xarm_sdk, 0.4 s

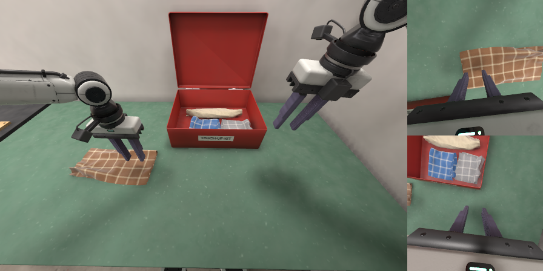R 457 -234 1012, 14 10 -98, 0 -99 -11, 40. L 448 243 866, 1 -1 -100, 5 100 -1, 41. Base. Head 0 46. Camera 151 0 1279, 70 0 -72, 0 -100 0
right.set_servo_cartesian([456.7, -233.5, 1012.2, -173.8, -8.3, -1.0])
right.set_gripper_position(267)
left.set_servo_cartesian([447.7, 243.2, 866.4, -179.4, 0.5, 177.2])
left.set_gripper_position(270)
base.move(0.0, 0.0, 0.0)
head.move(0.1, 45.8)

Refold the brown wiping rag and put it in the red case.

right.set_servo_cartesian([456.6, -233.4, 1012.4, -173.8, -8.3, -1.0])
left.set_servo_cartesian([443.9, 229.4, 847.5, -179.4, 0.4, 177.5])
base.move(-0.2, 0.0, 0.0)
